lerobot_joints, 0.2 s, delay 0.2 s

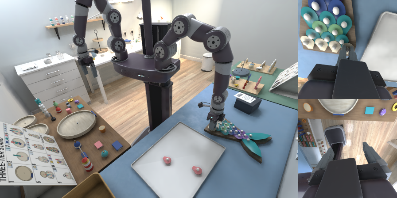R joints 27 -3 22 136 0 25 -27, 258 -291 1099, 0 0 -100, 0 -100 0, 94. L joints 86 40 55 78 0 6 -8, 84 515 839, 0 2 -100, 98 -22 0, 12. Torso joints 832. Base. Camera 753 563 1489, -65 -49 -58, -55 83 -8
{"right_j1.pos": 26.8, "right_j2.pos": -3.1, "right_j3.pos": 22.3, "right_j4.pos": 135.6, "right_j5.pos": 0.1, "right_j6.pos": 25.3, "right_j7.pos": -26.9, "right_grip.pos": 100, "left_j1.pos": 85.8, "left_j2.pos": 40.5, "left_j3.pos": 55.0, "left_j4.pos": 77.7, "left_j5.pos": -0.2, "left_j6.pos": 6.0, "left_j7.pos": -8.1, "left_grip.pos": 13, "t1.pos": 832.1, "forward.pos": 0.0, "left.pos": 0.0, "turn_left.pos": 0.0}

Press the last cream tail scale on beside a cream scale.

{"right_j1.pos": 26.9, "right_j2.pos": -3.2, "right_j3.pos": 22.2, "right_j4.pos": 135.6, "right_j5.pos": 0.1, "right_j6.pos": 25.5, "right_j7.pos": -26.9, "right_grip.pos": 100, "left_j1.pos": 85.9, "left_j2.pos": 40.1, "left_j3.pos": 55.1, "left_j4.pos": 78.1, "left_j5.pos": 1.3, "left_j6.pos": 6.4, "left_j7.pos": -9.6, "left_grip.pos": 25, "t1.pos": 831.6, "forward.pos": 0.1, "left.pos": 0.0, "turn_left.pos": 0.0}
